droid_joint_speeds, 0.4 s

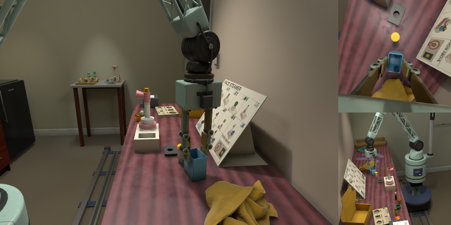R joints 70 27 122 0 31 94, 243 -581 87, 0 0 -100, 28 -96 0, 50. Torso joints 21. Base. Camera -388 -441 423, 95 -8 -29, -8 -100 0

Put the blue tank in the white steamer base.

[0.00, -0.02, -0.01, 0.00, 0.02, -0.02, 0.75, 0.000, 0.000, 0.000, 0.000]
